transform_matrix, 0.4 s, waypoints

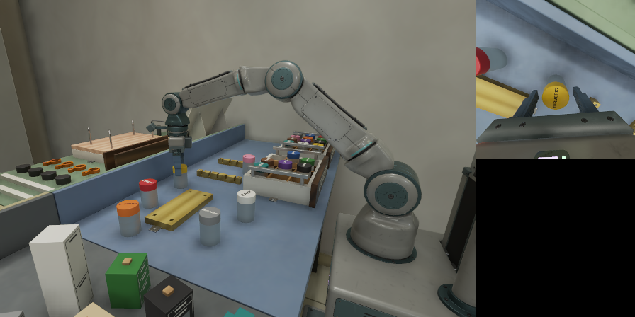R 695 10 67, 0 0 -100, 50 -87 0, 70. Base. Camera 181 673 363, 38 -87 -30, -91 -41 2
matrix: 0.867 0.498 -0.001 0.695 0.498 -0.867 0.004 0.010 0.001 -0.004 -1.000 0.067; gripper: 0.070
base: 0.000 0.000 0.000

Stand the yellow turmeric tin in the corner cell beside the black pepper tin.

matrix: 0.867 0.498 0.000 0.695 0.498 -0.867 0.004 0.010 0.002 -0.003 -1.000 0.067; gripper: 0.037
